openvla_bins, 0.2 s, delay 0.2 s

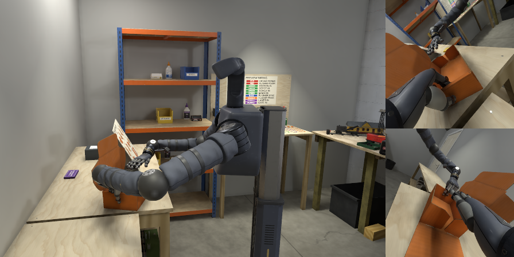R -267 250 1505, -11 94 -32, -26 -34 -91, 30, tips 56 104 75, 27 143 97, 4 153 102, -17 145 98, -40 123 85. L -319 310 1259, 0 91 40, -9 40 -91, 8, tips 15 -35 124, 24 -57 126, 6 -58 126, -10 -41 64, -21 -39 59. Base. Camera 607, 1 -98 -20

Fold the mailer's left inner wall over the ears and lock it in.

130 120 131 128 128 128 78 129 127 127 128 128 128 128 128 128 128 128 128 128 128 128 129 132 109 128 128 128 0 130 121 122 127 132 126 128 132 125 128 127 127 128 128 127 128 128 128
